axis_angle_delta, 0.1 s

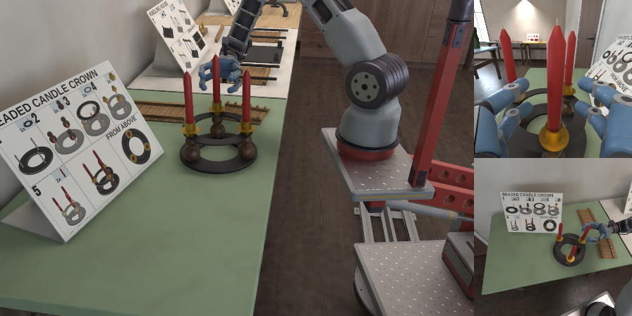R 717 -139 185, 22 97 -8, 97 -22 4, 63, tips 19 -38 147, 18 41 147, -18 39 147, -18 -37 147. Base. Camera 723 1045 644, -4 -85 -52, -100 5 0

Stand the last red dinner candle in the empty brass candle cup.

position: -0.1 -0.2 0.0; gripper: 6.0; thumb: 0.0 0.0 0.0; index: 0.0 -0.2 0.0; middle: 0.0 -0.1 0.0; ring: 0.0 0.0 0.0
base: 0.0 0.0 0.0
